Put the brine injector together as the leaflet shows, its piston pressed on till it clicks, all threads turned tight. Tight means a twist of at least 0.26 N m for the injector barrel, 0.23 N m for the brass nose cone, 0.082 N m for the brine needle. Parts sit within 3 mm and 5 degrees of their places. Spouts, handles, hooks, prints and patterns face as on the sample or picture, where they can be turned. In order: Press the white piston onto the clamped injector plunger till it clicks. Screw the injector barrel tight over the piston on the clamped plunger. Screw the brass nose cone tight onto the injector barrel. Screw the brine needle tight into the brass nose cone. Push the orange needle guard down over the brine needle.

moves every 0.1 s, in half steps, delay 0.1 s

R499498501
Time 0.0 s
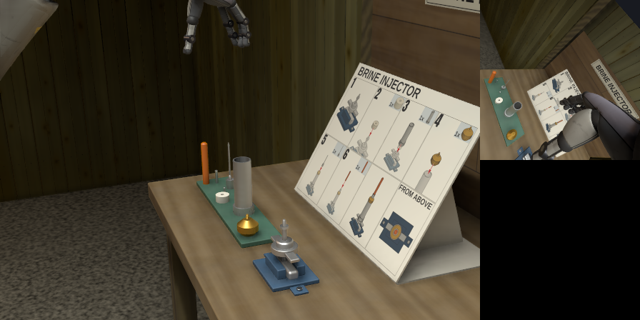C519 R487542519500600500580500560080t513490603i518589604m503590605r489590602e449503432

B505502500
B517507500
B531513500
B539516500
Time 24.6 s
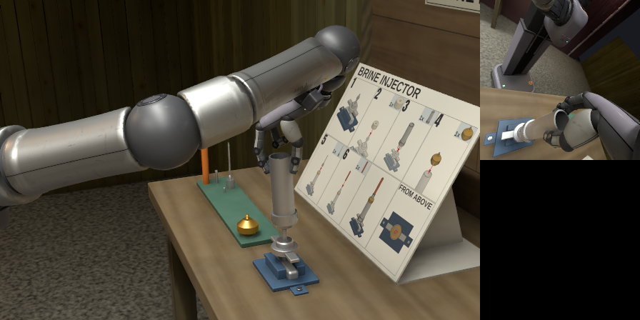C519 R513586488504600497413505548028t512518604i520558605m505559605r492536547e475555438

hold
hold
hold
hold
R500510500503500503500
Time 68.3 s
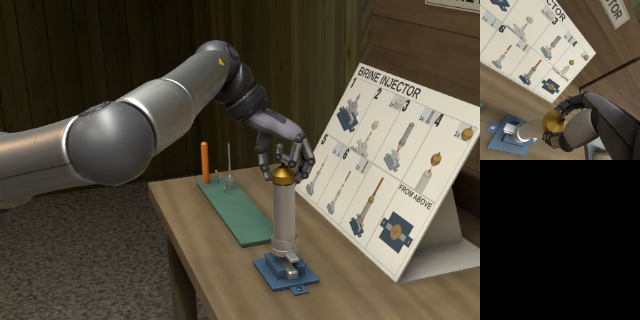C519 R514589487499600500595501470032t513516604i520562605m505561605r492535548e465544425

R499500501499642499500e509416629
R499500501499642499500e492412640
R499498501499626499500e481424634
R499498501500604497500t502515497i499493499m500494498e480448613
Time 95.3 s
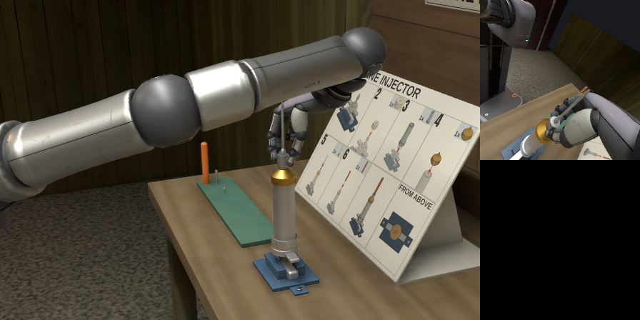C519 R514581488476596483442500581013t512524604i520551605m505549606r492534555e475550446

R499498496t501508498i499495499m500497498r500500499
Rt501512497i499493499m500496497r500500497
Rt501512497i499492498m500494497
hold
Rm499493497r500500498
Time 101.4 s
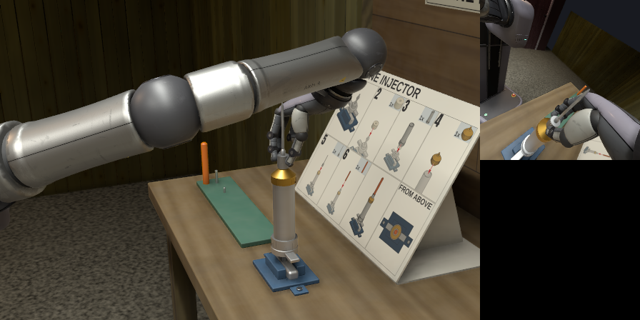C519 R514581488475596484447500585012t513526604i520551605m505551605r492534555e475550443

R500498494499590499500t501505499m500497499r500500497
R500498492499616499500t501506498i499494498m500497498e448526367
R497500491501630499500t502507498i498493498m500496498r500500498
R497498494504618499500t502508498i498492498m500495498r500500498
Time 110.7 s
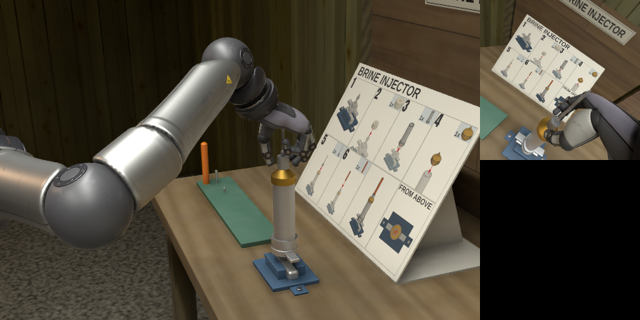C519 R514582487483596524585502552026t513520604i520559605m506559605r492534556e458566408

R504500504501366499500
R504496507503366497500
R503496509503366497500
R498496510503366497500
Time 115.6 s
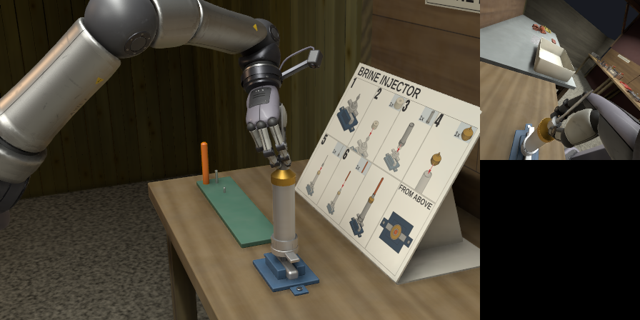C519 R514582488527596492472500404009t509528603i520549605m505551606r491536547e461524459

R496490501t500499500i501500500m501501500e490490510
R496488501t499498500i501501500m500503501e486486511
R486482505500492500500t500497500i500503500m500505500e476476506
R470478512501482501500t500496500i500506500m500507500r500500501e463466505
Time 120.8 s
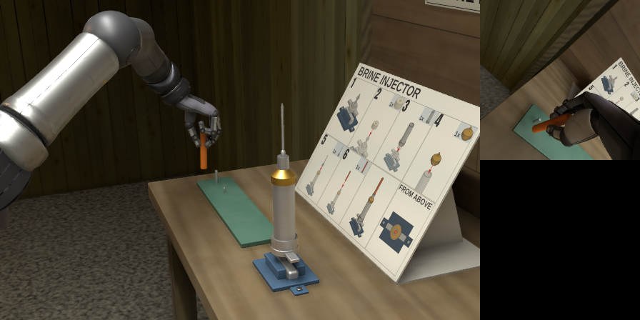C519 R478602580500600500598500521005t513528604i520547605m506546605r492534551e449534503

R537418396500484500500r500500498e534434382
R540416388500484500500e532442371
R538416386500482500500r500500498e525452366
R538418386500482500500e521466365
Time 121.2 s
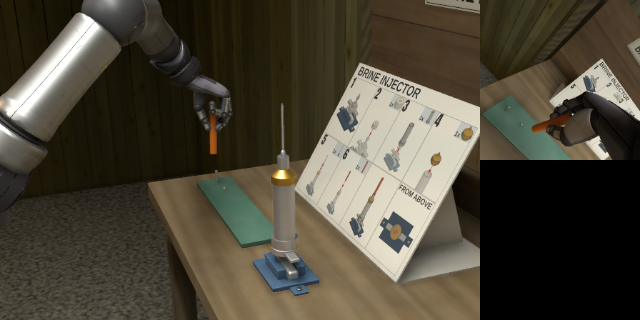C519 R485587561500600500595500531005t513528604i520547605m506546605r492534549e455523481

R538418386500482500500e515478365
R541420387500484500500r500501499e512492367
R543420385499484501500e508504371
R543422385497484500500e505514377
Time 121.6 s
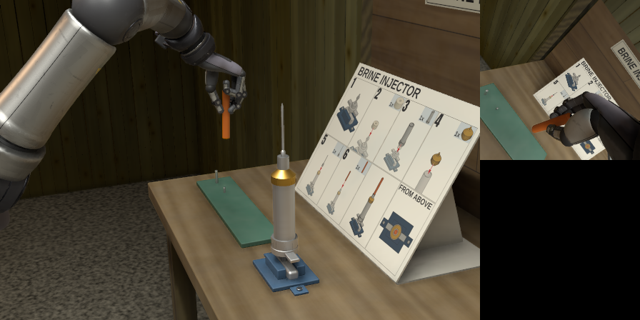C519 R494571539500600501591500542005t513528604i520547605m506546605r492535548e458521457

R541422384497482500500e500522384
R540422385499482499500i498493497r499501499e497530392
R540422385500482500500e503544401
R541424387500482500500e512558414
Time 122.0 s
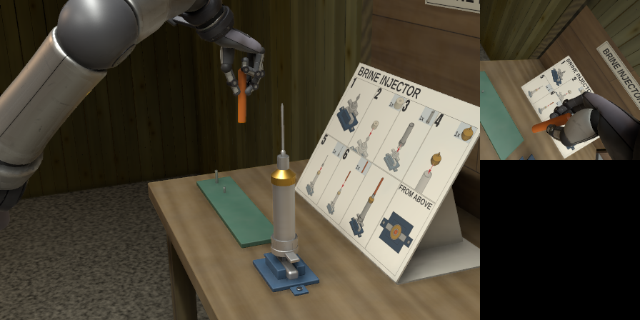C519 R501560521500600501586500551005t513528604i520547605m506546605r491536547e458526437

R543424385500482500500e515562428
R544428384499484499500e514560442
R541430384497484500500e508546456
R537440396497486500500e501532469
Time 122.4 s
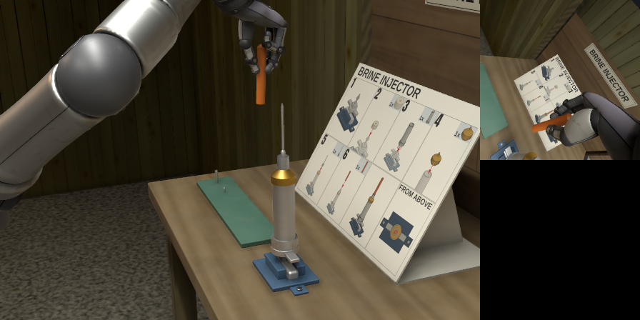C519 R510545497500600501580500560005t513528604i520547605m506546605r491536547e460536425

R529454414497488500500e501522480
R518478444500490500500e503520486
R509498469e506520489
R505508487
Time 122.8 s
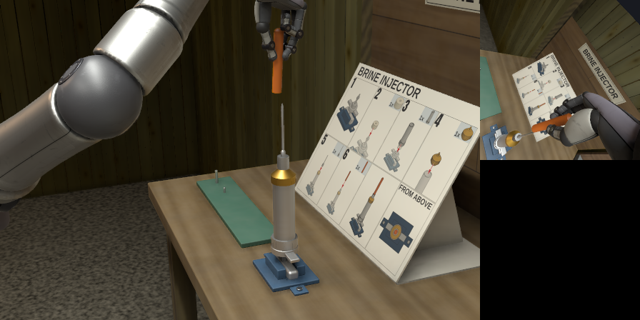C519 R513542488500600501576500565005t513528604i520547605m506546605r491536547e461540422

hold
R499502501499500499500
hold
hold
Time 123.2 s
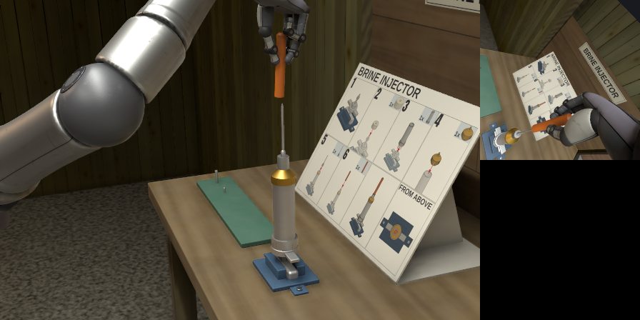C519 R514542487500600500576500565005t513528604i520547605m506546605r491536547e461541422

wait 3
R498498504
R497498506
hold
hold
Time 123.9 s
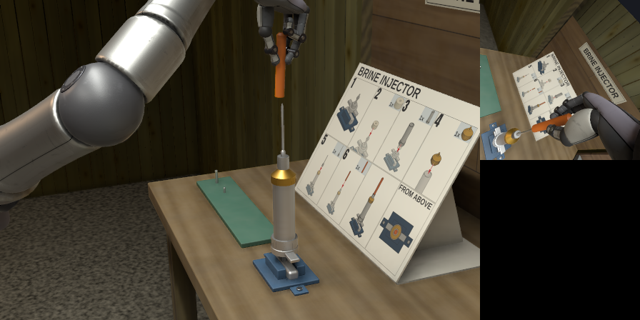C519 R514542488500600500576500565005t513528604i520547605m506546605r491536547e461541422

hold
R499500501
R499504501499500496500
R497508503496500490500
R497510503497500489500
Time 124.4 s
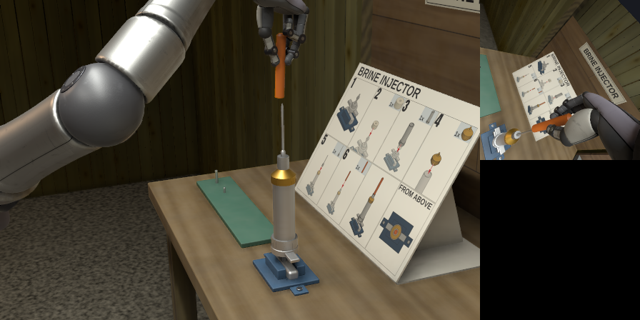C519 R514544488504600499576498565005t513528604i520547605m506546605r491536547e461541421

R497512503
R499512501
R499512501
R499512501
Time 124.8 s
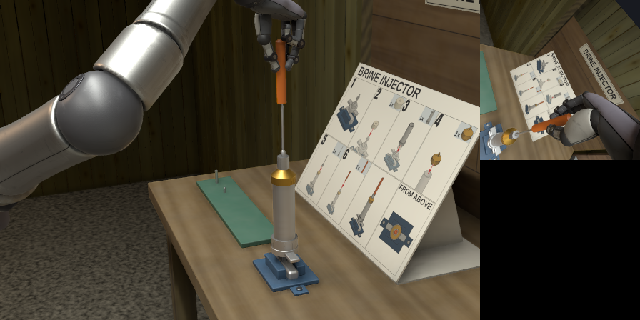C519 R514546488506600499576496565005t513528604i520547605m506546605r491536547e461543420

R497512503
R497510503
hold
R499500501
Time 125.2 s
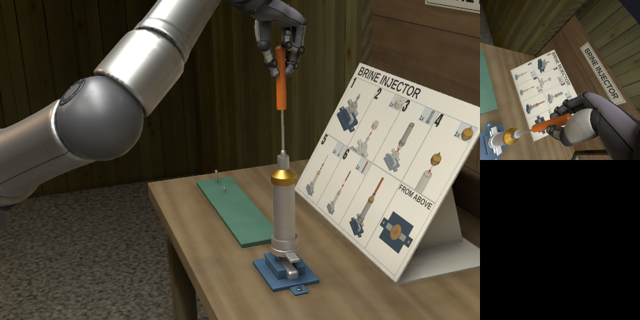C519 R514548488506600499576496565005t513528604i520547605m506546605r491536547e461544419

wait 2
R499500501
R500504500
R501512499t500513496
R501522499
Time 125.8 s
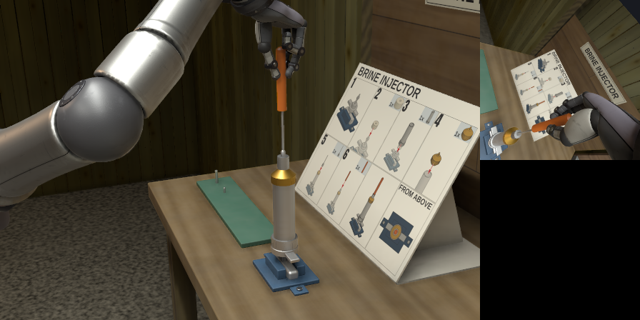C519 R514548488506600499576496565005t513528604i520547605m506546605r491536547e461545419

R500530500
R497538500
R497542503
R497546503
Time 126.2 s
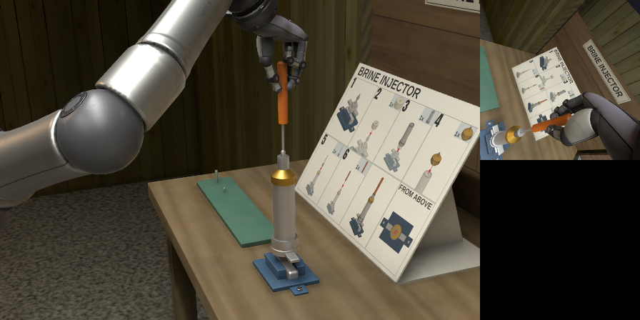C519 R514555487506600499576496565005t513528604i520547605m506546605r491536547e461548416

R497548503
R499546501
R500552500
R500550500
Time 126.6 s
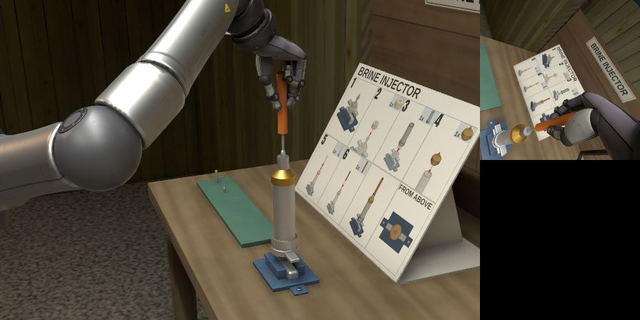C519 R514562488506600500576495565005t512528604i520546605m506546605r491536547e461552414

R499542501t503513495m499493497
R499536501
R500530500
R500526500
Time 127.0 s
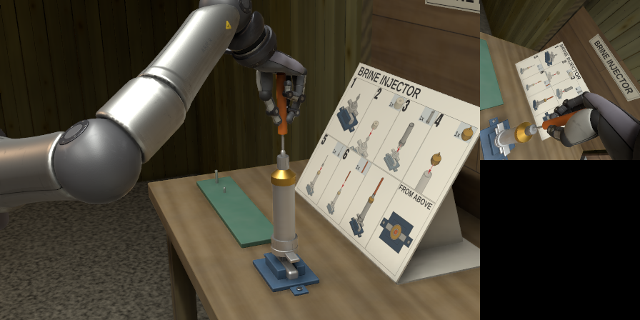C519 R514566488507600500576495565005t512528603i520547605m505545605r491536547e461555413

hold
R501522501
hold
hold
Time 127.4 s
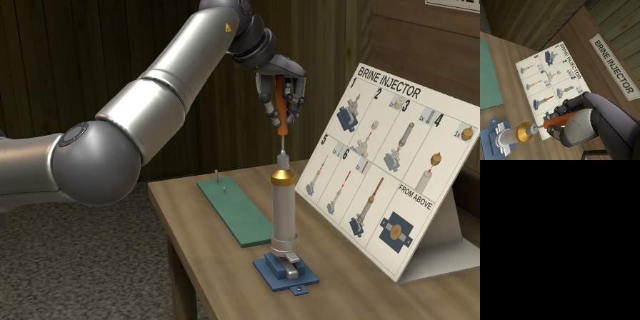C519 R514566488507600500576495565005t513528603i520547605m505545605r491536547e461555413

hold
R501520501497500506500
R501520501496500507500
R501520501494500508500
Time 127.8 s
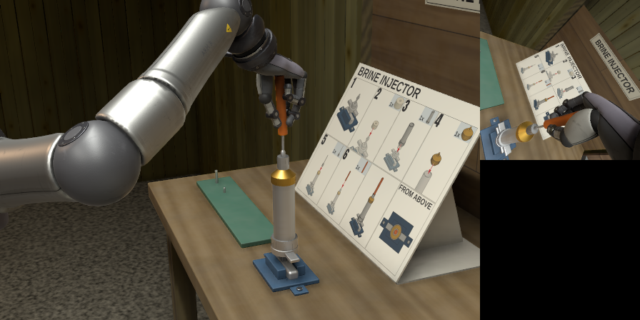C519 R514566488505600499576497565005t513528603i520547605m505545605r491536547e461554413

R501520501494500508500
R501524501494500508500
R501526501
R501528501
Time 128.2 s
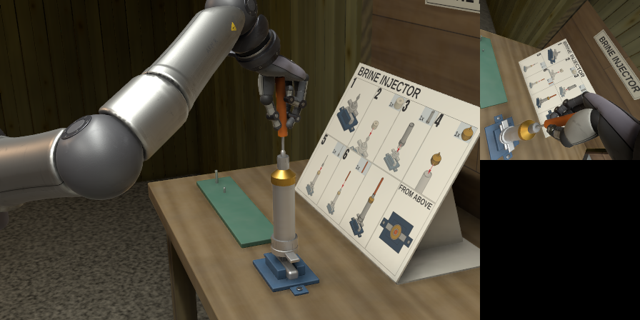C519 R514568488502600497576500565005t513528603i520547605m505545605r491536547e461553414

R501530501
R501534501
R500536500
R500538500
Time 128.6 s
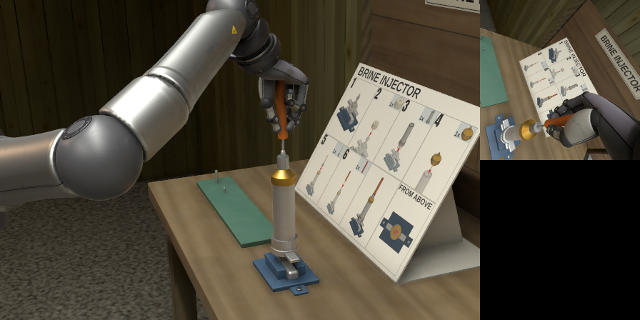C519 R514570488502600497576500565005t513528603i520547605m505545604r491536547e461554414

R500538500
R500536500
R500536500
R500536500
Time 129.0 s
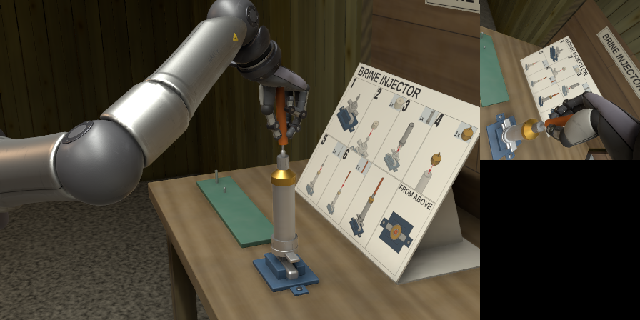C519 R514572488502600497576501565005t514528603i520547605m505545604r491536547e461555414

R500538500
R500538500
R499536499
R499534499
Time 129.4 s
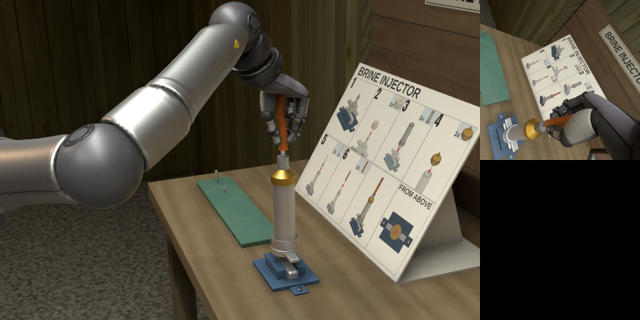C519 R514574488501600496576501565005t514527603i520546605m505544604r491536547e461556413

R499534499
R499536499
R501500501
R500500500
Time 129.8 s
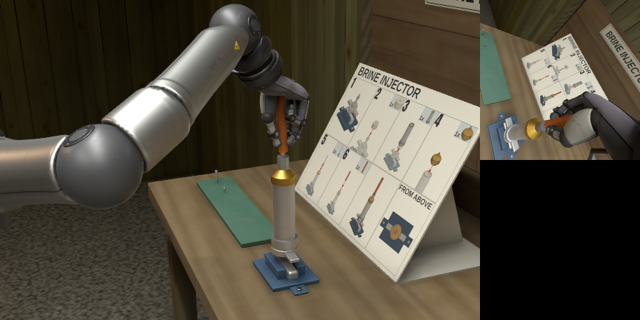C519 R514574488500600495576503565005t514527604i520546604m505544604r491536547e461556414

R500500500
hold
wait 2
R499502499503500500500t500510497i499496498m500496498
R497500497506500500500t500503500i500499500m500499500
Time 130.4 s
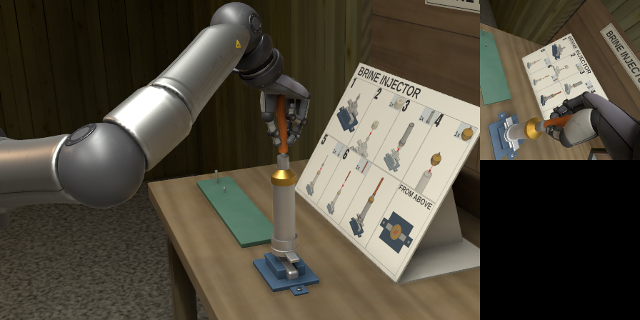C519 R514574488500600496576502565005t514527604i520546605m505544604r491536547e461556413

R497498497507500499500t500499500i500501500m500501500
R496496498507500499500t500498500i500502500m500502500
R496488498t500497500i500503500m500504500
R497476500t500495500i500505500m500506500
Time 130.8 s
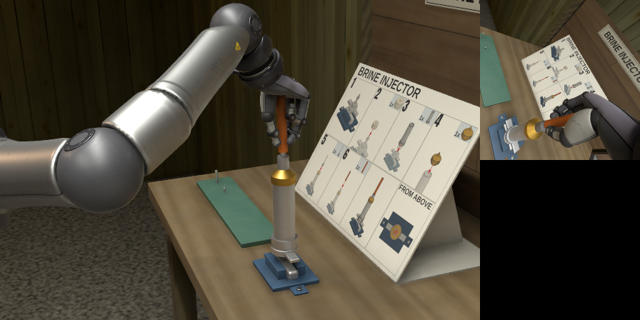C519 R514574488500600499576500565009t514525604i520549605m505546605r491536547e461557412

R497456500t500495500i500508500m500512500r500499504
R499438501t499498500m500510500
R497426503m500506500r500499504
R497424503r501499505
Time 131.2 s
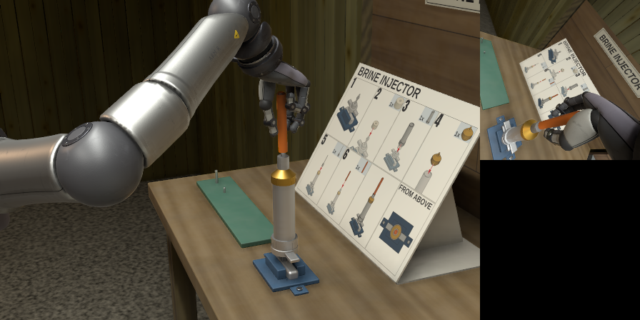C519 R514566487500600500576500565023t513521604i520556605m505557605r491535550e461552414

R497430503
R497438500t500504501i500497501m500497501r500499504
R497454500m500496500r500500502
R499468501t500504500i499496500m500495500
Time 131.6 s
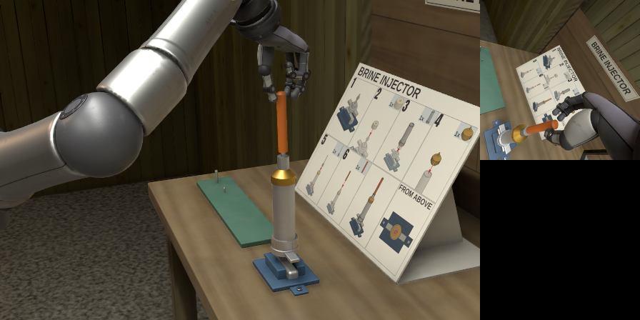C519 R514554487500600500576500565020t513523604i520556605m505556605r492534555e461546417

Rt500505500i499494500m500495500
R497492503t500506500i500494500m500495500
Ri500495500m500495500
Rt500502500i500498500m500499500
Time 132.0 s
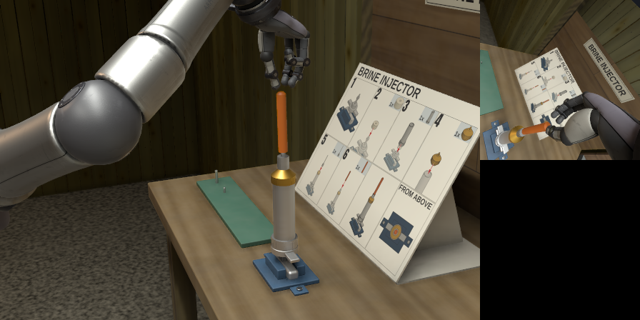C519 R514551487500600500576500565007t513529605i520549606m505549605r492534556e461545418

Rt500507498i499495499m500496499r500500499
Rt500502500i500498500m500498500r500499500
Rt500507498i500496499m500497499r500500499
Rt501511496i499494498m500495498r500500498
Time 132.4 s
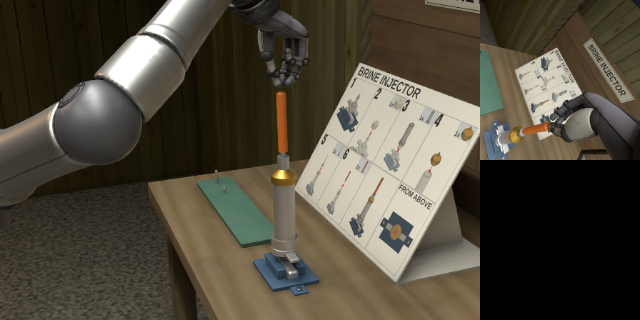C519 R514551487500600500576500565001t513533604i520546605m505547605r492534555e461545418

Rt500499500i500501500m500500501r500501500
Rm500501501r500500501
R499504499
R497508497t500497501
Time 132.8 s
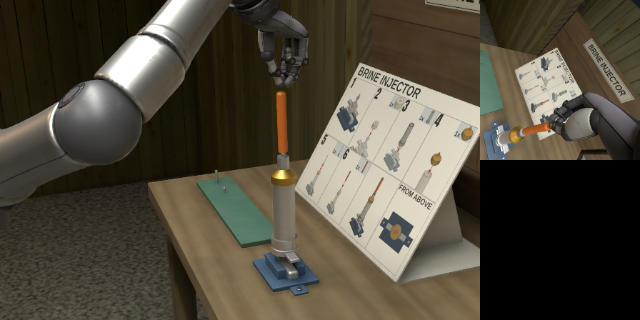C519 R514551487500600500576500565000t513533604i520546605m505546605r492534555e461545418

R497512497
R496512498
R499512501
R501514504
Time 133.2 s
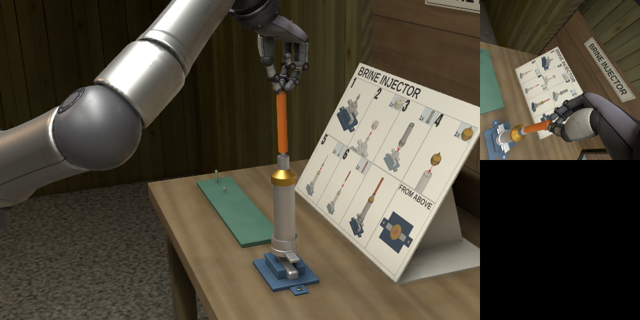C519 R513553487501600500576499565001t513532604i520547605m505546605r492534555e460547417

R503516506
R503518506
R504522504
R506528506
